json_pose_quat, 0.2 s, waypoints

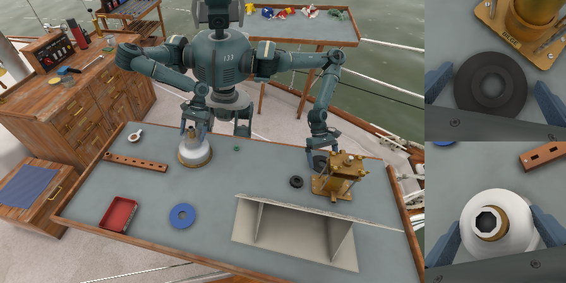R 388 -47 1019, 56 -10 -82, -17 -98 0, 90. L 323 537 914, 55 33 -77, 50 -87 -1, 110. Base. Camera 997 249 1724, -63 -21 -75, -26 96 -5
{"right": {"position": [0.388, -0.047, 1.019], "rotation": [0.028, 0.951, -0.082, 0.298], "gripper": 0.090}, "left": {"position": [0.323, 0.537, 0.914], "rotation": [0.092, -0.908, -0.242, -0.328], "gripper": 0.110}, "base": [0.000, 0.000, 0.000]}

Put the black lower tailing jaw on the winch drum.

{"right": {"position": [0.388, -0.047, 1.023], "rotation": [0.029, 0.949, -0.083, 0.302], "gripper": 0.078}, "left": {"position": [0.322, 0.537, 0.905], "rotation": [0.092, -0.908, -0.243, -0.328]}}
